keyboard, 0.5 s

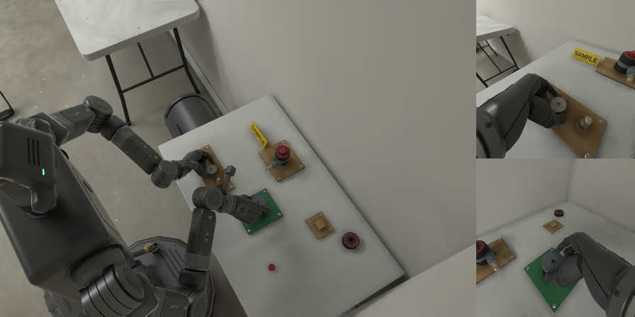R 41 1220 484, 29 84 46, 85 0 -53, 31, tips 15 16 124, 15 79 125, 6 45 63, -10 43 56, -22 41 51. L -126 1282 647, 59 81 -4, -7 0 -100, 29, tips 15 -16 125, 15 -77 126, 7 -44 74, -10 -40 66, -21 -39 60. Base. Camera 1303, -2 88 47, 100 2 0

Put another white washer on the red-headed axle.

R> f32 w1 x15 index 0 1 1 L> x23 thumb 0 -5 -1 index 0 8 -1
